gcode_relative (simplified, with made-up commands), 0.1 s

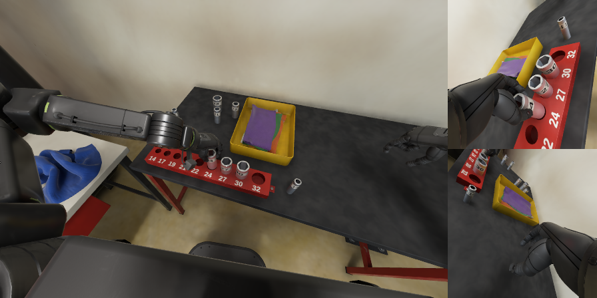R 419 -420 177, 10 -10 -99, 70 71 0, 25, tips 12 13 105, 13 66 105, 5 37 62, -8 34 56, -18 33 50. L 404 92 94, 3 0 -100, -71 70 -2, 25, tips 13 -23 104, 20 -59 105, 4 -62 105, -9 -36 47, -18 -35 43. Base. Head 8 52. Camera 127 9 503, 61 9 -79, 14 -99 0

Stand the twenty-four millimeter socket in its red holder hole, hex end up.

T1 G91 G1 X0.0 Y0.0 Z0.0 A0.0 B0.0 C0.0 S25.1
T2 G91 G1 X-0.1 Y0.0 Z-2.2 A0.0 B0.0 C0.0 S9.9
